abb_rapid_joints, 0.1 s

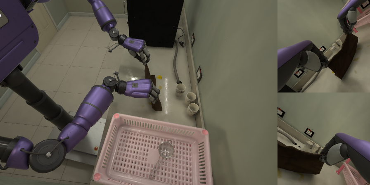R joints 58 1 -94 81 -14 -68 95, 812 219 188, 52 16 -84, 82 16 54, 0, tips 25 69 218, 36 91 221, 7 89 218, -22 88 213, -48 91 191. L joints 34 81 -76 115 -45 -29 114, 686 540 188, 52 -4 -85, -82 26 -52, 0, tips 24 -74 217, 41 -84 219, 10 -91 219, -18 -75 98, -39 -73 89. Torso joints 748. Camera 837 -336 1031, -13 54 -83, 98 21 -1
T_ROB_R: MoveAbsJ [57.5,0.9,-94.2,80.7,-14.3,-68.0,94.7], vmax, fine, tool0;
T_ROB_R: g_MoveTo 0.0;
T_ROB_R: Set_thumb [25.3,69.0,217.7];
T_ROB_R: Set_index [35.8,91.5,220.7];
T_ROB_R: Set_middle [6.6,88.8,217.7];
T_ROB_R: Set_ring [-21.7,88.1,213.0];
T_ROB_R: Set_little [-48.0,91.2,191.1];
T_ROB_L: MoveAbsJ [33.7,81.1,-75.7,115.1,-45.1,-29.0,114.3], vmax, fine, tool0;
T_ROB_L: g_MoveTo 0.0;
T_ROB_L: Set_thumb [23.8,-74.1,217.3];
T_ROB_L: Set_index [41.4,-84.4,218.7];
T_ROB_L: Set_middle [9.7,-91.1,219.5];
T_ROB_L: Set_ring [-17.8,-75.2,98.1];
T_ROB_L: Set_little [-38.6,-73.0,89.0];
Set_torso [747.5];

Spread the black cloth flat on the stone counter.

T_ROB_R: MoveAbsJ [54.8,1.1,-96.0,81.7,-16.9,-70.4,96.3], vmax, fine, tool0;
T_ROB_R: Set_thumb [29.9,104.0,203.7];
T_ROB_R: Set_index [34.4,69.0,211.7];
T_ROB_R: Set_middle [7.3,83.1,214.9];
T_ROB_L: MoveAbsJ [30.9,80.3,-77.2,115.4,-47.7,-32.0,115.3], vmax, fine, tool0;
T_ROB_L: Set_thumb [29.6,-107.5,203.6];
T_ROB_L: Set_index [36.9,-71.0,212.9];
T_ROB_L: Set_middle [9.1,-74.6,210.8];
T_ROB_L: Set_ring [-18.1,-75.4,98.3];
T_ROB_L: Set_little [-37.5,-72.5,89.3];
Set_torso [748.6];
